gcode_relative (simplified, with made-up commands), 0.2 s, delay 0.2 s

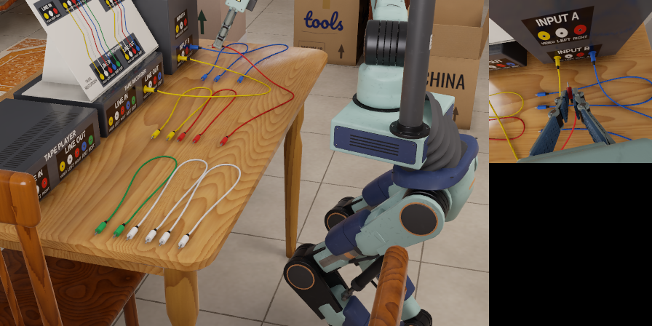R 611 -194 846, 39 16 -91, 36 -93 -1, 11. Base. Camera -494 1634 1571, 43 -77 -47, -88 -48 -1

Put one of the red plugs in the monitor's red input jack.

G91 G1 X23.9 Y0.6 Z-13.0 A-0.1 B0.1 C-2.2 S5.8
